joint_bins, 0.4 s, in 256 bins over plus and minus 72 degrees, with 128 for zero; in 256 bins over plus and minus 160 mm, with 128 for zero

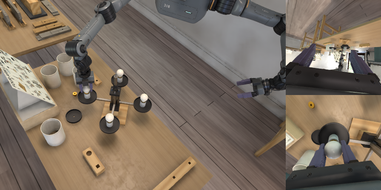R joints 71 22 -67 27 -81 -22 55, 632 -336 218, 0 -1 -100, -57 82 -1, 43. L joints 105 93 -128 83 -72 53 -6, 312 499 310, 7 -78 -62, 100 9 0, 94. Torso joints 522. Base. Camera 1275 128 1145, -62 -13 -77, -34 93 12

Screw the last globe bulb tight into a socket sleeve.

125 127 143 125 127 114 203 110 128 128 128 128 128 128 128 255 128 128 128 128
